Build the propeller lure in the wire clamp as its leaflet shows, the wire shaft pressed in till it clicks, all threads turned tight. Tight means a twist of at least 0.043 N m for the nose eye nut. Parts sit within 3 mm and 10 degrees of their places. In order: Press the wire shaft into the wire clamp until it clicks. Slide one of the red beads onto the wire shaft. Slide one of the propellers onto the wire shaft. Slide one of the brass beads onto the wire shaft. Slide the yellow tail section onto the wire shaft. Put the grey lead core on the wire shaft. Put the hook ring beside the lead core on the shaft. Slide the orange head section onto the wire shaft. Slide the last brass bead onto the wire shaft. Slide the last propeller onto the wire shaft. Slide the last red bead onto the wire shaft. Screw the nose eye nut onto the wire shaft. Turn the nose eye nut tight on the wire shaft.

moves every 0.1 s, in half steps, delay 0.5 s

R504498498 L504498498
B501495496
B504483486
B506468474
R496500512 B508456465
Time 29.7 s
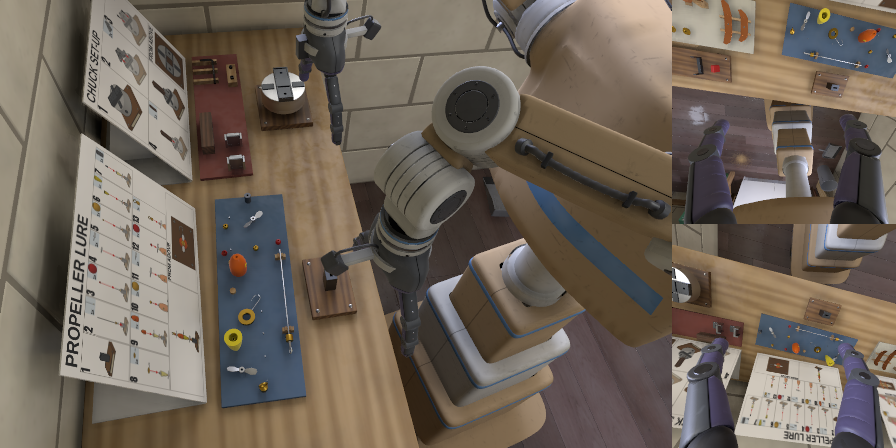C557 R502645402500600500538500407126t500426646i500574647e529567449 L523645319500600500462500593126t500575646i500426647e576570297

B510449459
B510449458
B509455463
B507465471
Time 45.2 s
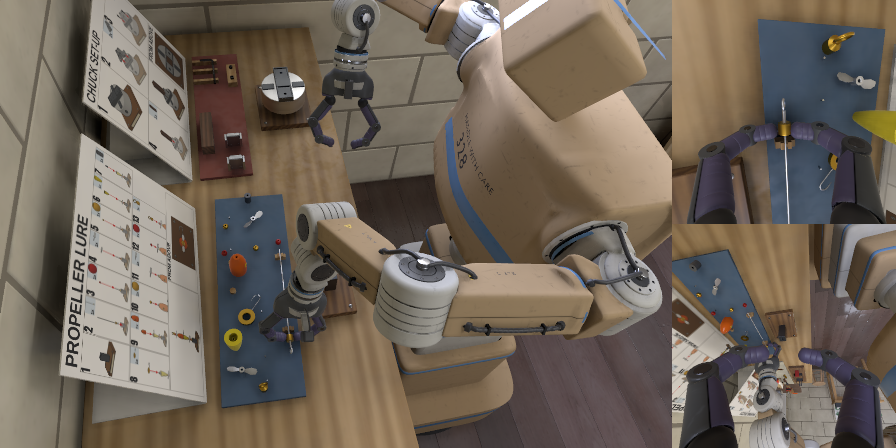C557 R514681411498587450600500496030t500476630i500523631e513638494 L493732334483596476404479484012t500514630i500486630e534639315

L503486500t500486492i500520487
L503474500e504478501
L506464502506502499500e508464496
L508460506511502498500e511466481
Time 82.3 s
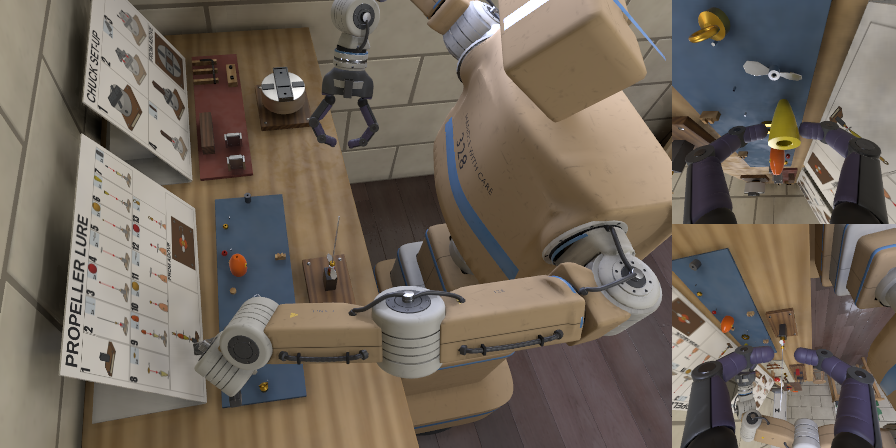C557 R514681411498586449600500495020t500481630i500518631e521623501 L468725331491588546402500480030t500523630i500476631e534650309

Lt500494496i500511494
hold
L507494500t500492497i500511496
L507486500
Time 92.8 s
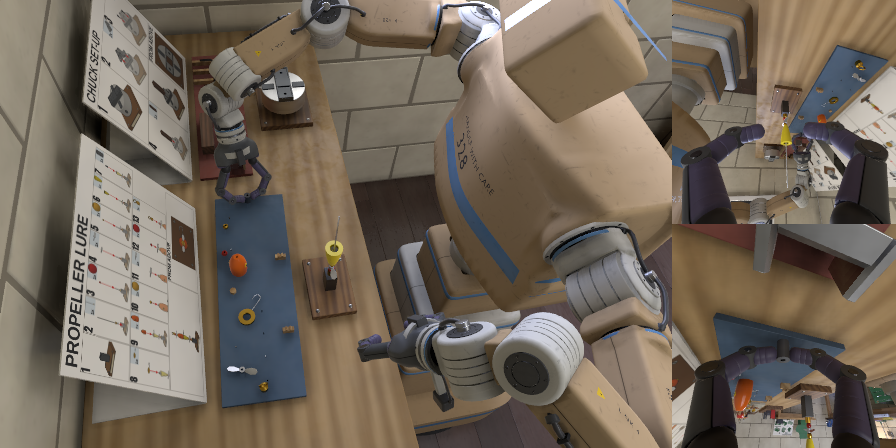C557 R467731413521588458590500544010t500485630i500512630e504648463 L532681320478586545410500457040t500529630i500472630e591631256

R535432468500518500500
R549420451500526500500
R555416446500532500500
R557416444500534500500
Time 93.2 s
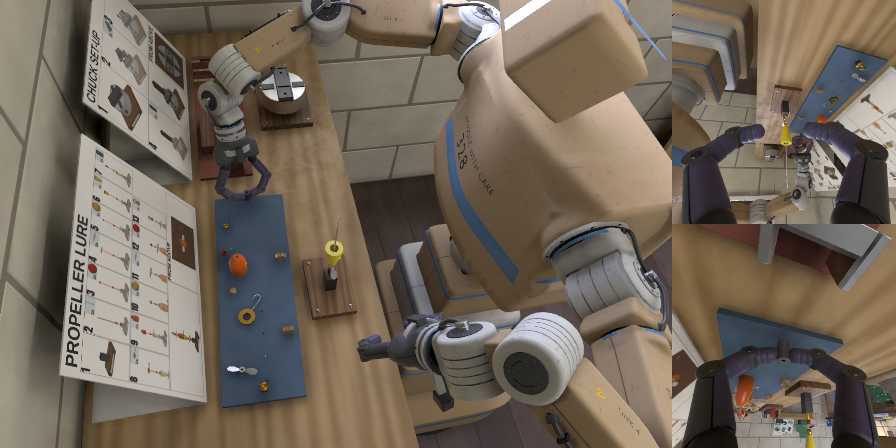C557 R467728413521588458590500544009t500486629i500512630e504646463 L532681320478586545410500457040t500529630i500472630e591631256

R555418443498532499500
R556420442500532497500e506462487
R556420442500532497500e507456476
R555420443498532499500
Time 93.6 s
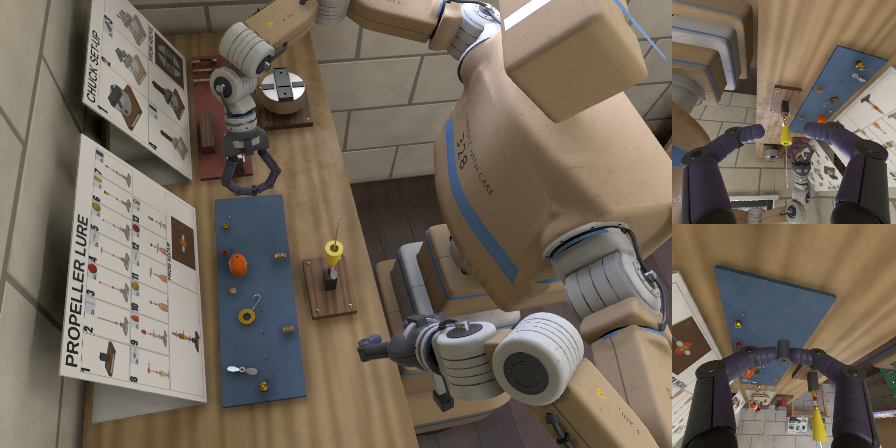C557 R473714406514588455595501532008t500486629i500512630e506639472 L532681320478586545410500457040t500529630i500472630e591631256

R556416442498534499500
R555418443500532497500
R556416442500532497500
R554420441500532500500e539424432
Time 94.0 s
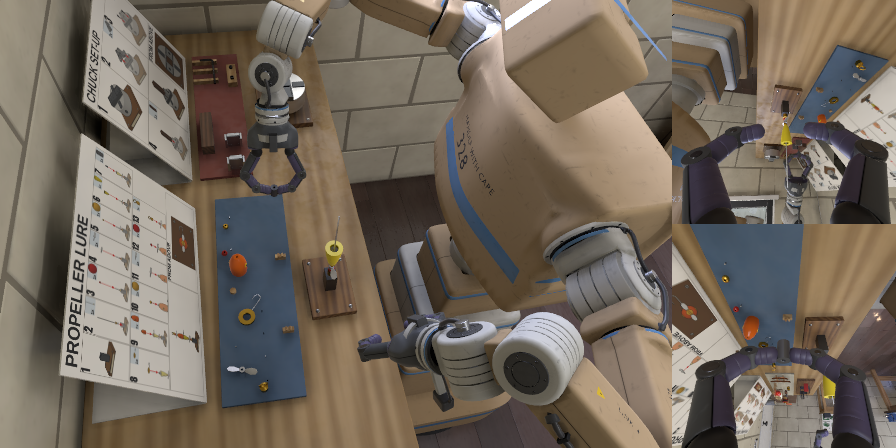C557 R484697393502588453600501507008t500486629i500512630e508632475 L532681320478586545410500457040t500529630i500472630e591631256

R552432444500530500500e545428434
R550448450500524500500e546442439
R543470457498512499500e537462451
R535488464498504499500e526480460
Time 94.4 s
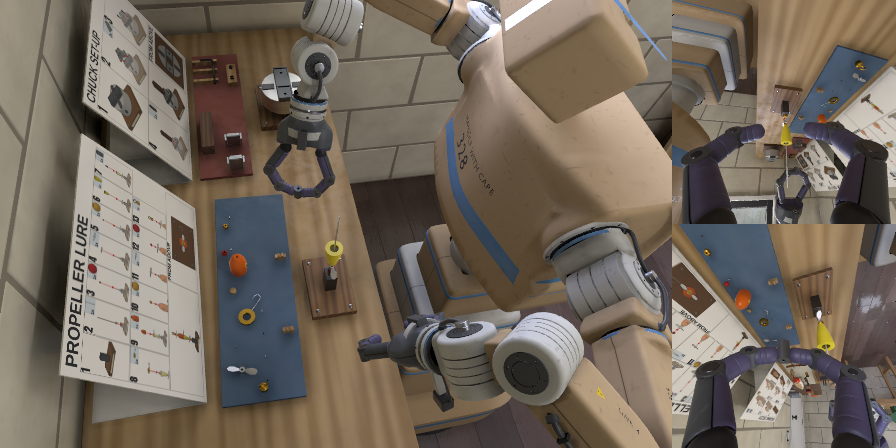C557 R496680380491588454599501483008t500486629i500512630e510621466 L532681320478586545410500457040t500529630i500472630e590631256

R522496479
hold
hold
hold
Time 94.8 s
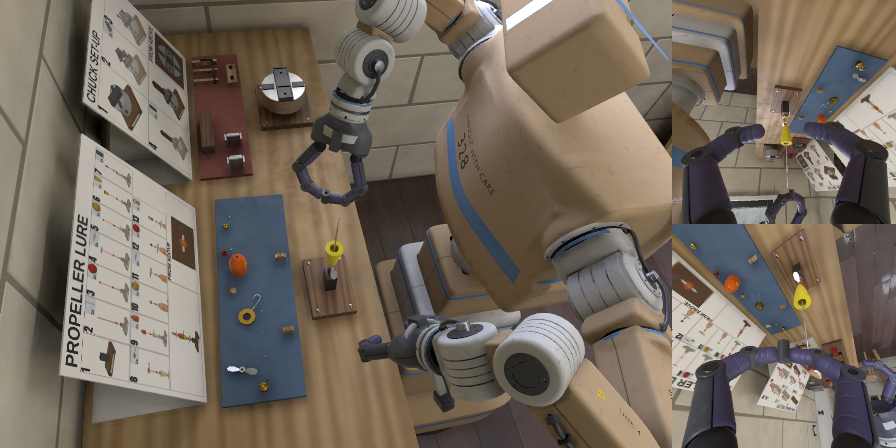C557 R507665368481588457592501462008t500486629i500512630e519607452 L532681320478586545410500457040t500529630i500472630e590631256

hold
hold
hold
R501496506
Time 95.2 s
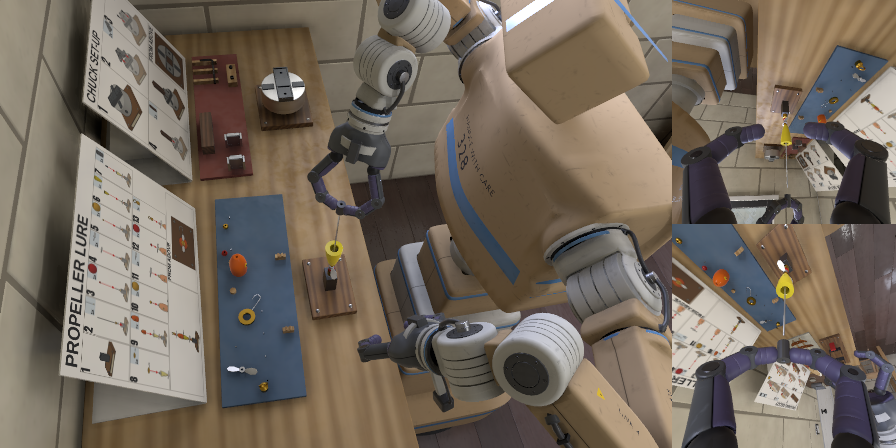C557 R511664362481588457592500460008t500486629i500512630e523604447 L532681320478586545410500457040t500529630i500472630e590631256

hold
hold
hold
R503508502
R503520500500500497500
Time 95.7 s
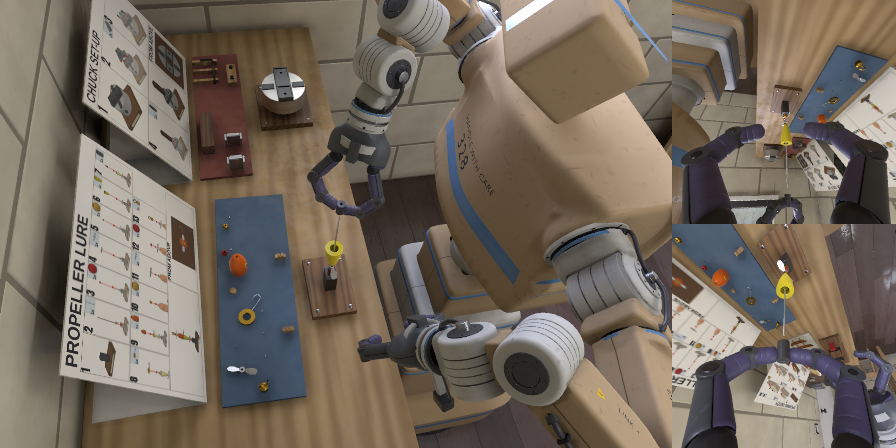C557 R511664362481588457592500460008t500486629i500512630e523604447 L532681320478586545410500457040t500529630i500472630e590631256

R502524501
R502526501
R503544502
R503566502
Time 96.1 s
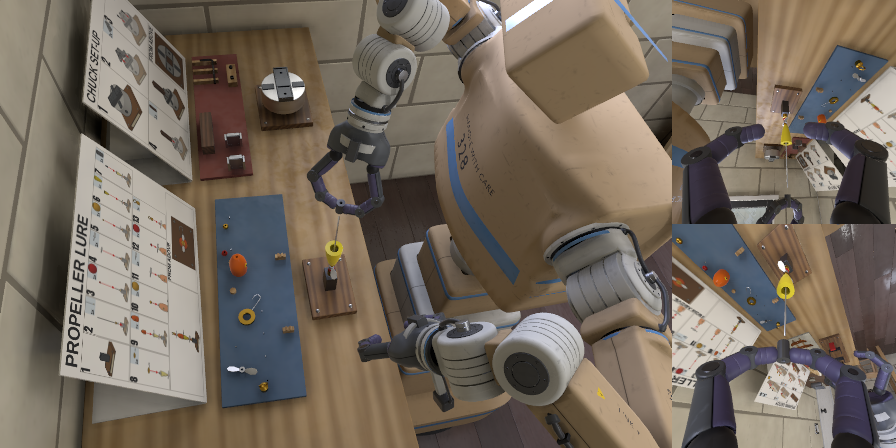C557 R511664363481588457592500460008t500486629i500512630e523604447 L532681320478586545410500457040t500529630i500472630e590631256

R502582504
R502586504
R502566504
R502546504
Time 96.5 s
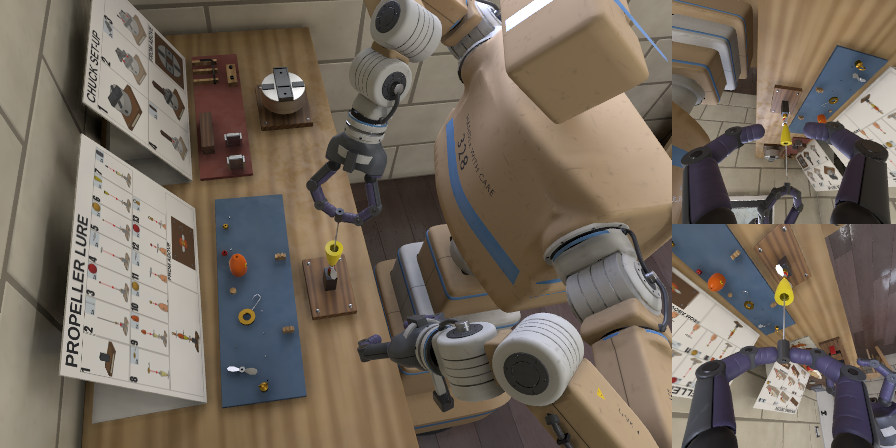C557 R511670362482588457592499460008t500486629i500512630e521607447 L532681320478586545410500457040t500529630i500472630e590631256

R502528504
R503518502t500504498i500493496 L499498504
Rt500501500i500497499 L485510511498504499500
Rt500499500i500501500 L466524517498508499500
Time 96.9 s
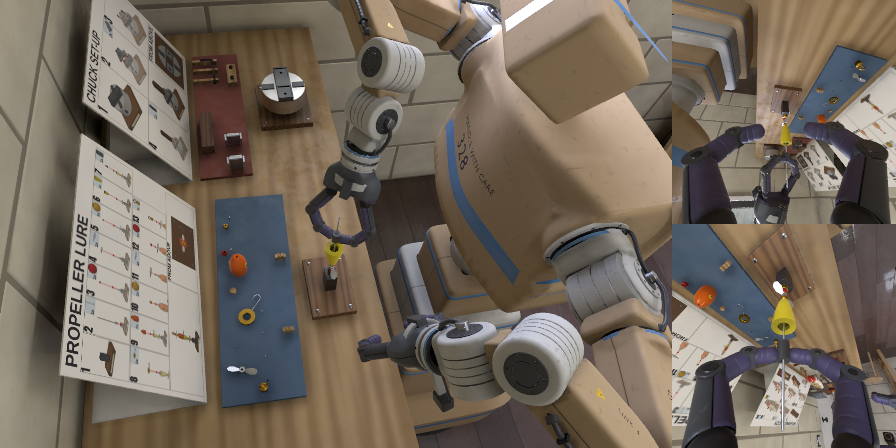C557 R511688362483589457592499460008t500486629i500512630e515616445 L532681320478586545410500457040t500529630i500472630e590631256

R499500504t500497500i500503500 L444538527496512499500
R501498506t500495500i500505500 L431548532494514501500
R506488519t500494501i500507501 L423554536494514501500
R515474535t500494501i500507501 L422556538494514501500e413500551
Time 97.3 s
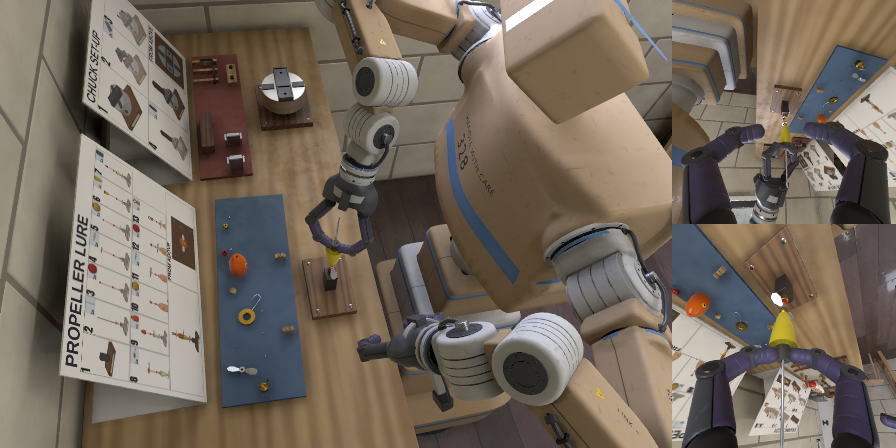C557 R512694362482588457592499460009t500486629i500512630e513621444 L532681320478586545410500457040t500529630i500472630e590631256

R515468548500496500500t500498501i500504501e502476546 L422556538494516501500
R513468561500492500500t500501500i500501500 L420556537494516501500
R508474579500484500500t500502500 L422556538494514501500
R504476598497478500500i500499500 L419558538494514501500
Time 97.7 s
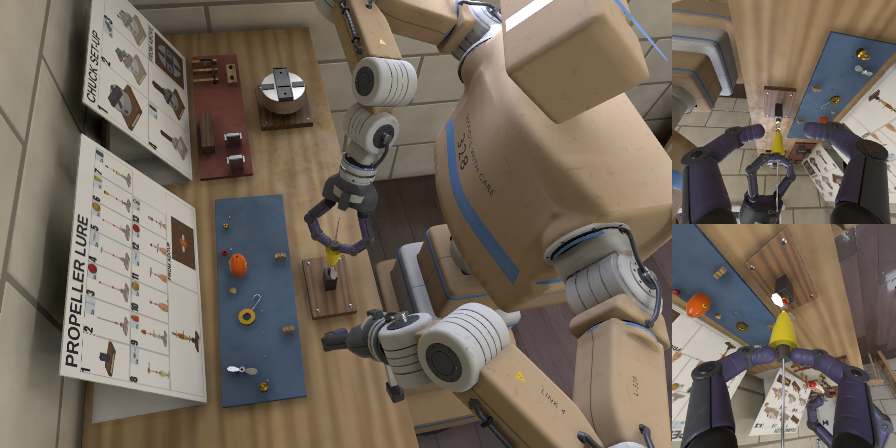C557 R511694362482588457592499460013t500484629i500514630e513621444 L521689325483588545406500465040t500529630i500472630e576630261

R502478604497474500500 L419556538493516503500
R502480607499472502500 L420556537493516503500
R502480602499474502500 L424556534494514501500
R503480596500476500500e536518609 L428554532496512502500
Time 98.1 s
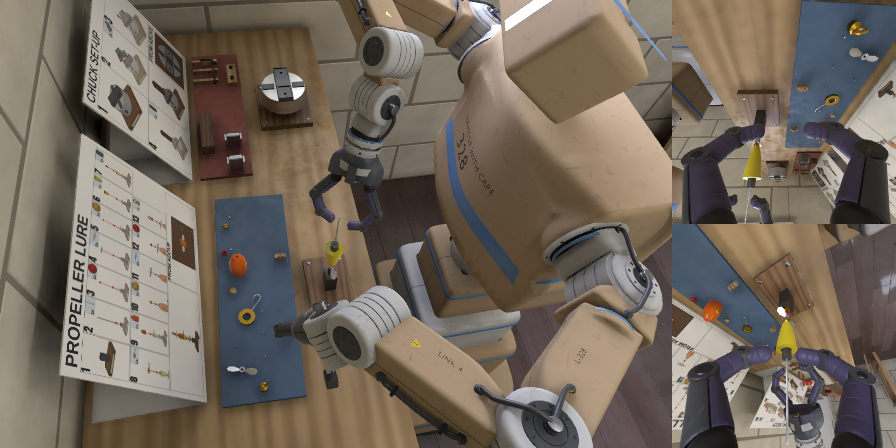C557 R514688374484588456593499464023t500480630i500520631e513617454 L501704333491590543402501478040t500529630i500472630e557631273

R503484578500480500500e536514587 L440544526496510502500
R504486557500484500500 L457528519495508504500
R502492531 L475512511497506505500
hold
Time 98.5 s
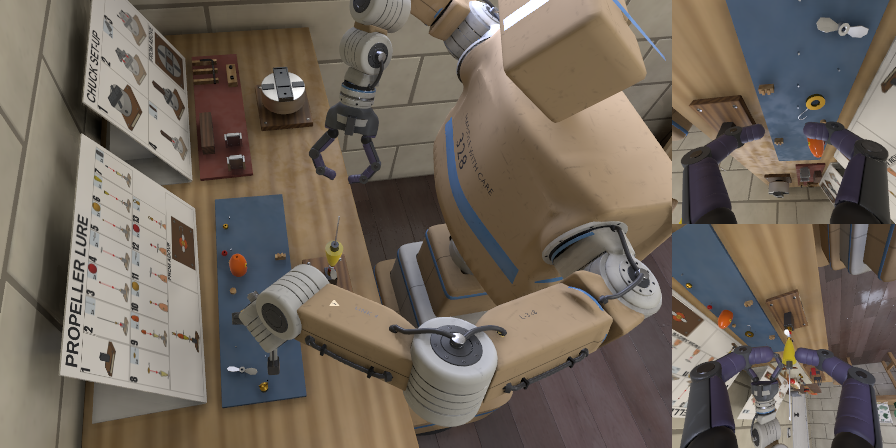C557 R514684396491587451598500482022t500481630i500519631e514619480 L484717340497592540401501490040t500529630i500472630e541637293

R502496497
hold
hold
hold
